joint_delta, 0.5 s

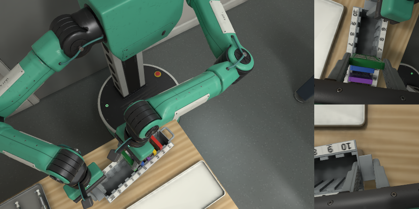R joints 5 72 0 122 -110 86 25, 489 -454 57, 33 4 -94, 10 -99 -1, 24. L joints 84 -17 -74 76 -103 85 6, 474 -316 155, 3 -35 -94, -99 -10 0, 59. Torso joints 551. Camera 670 -345 892, -35 26 -90, 59 81 0

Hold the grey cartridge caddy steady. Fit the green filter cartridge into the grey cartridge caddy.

R501500499500500501501476 L495503495501497495498490
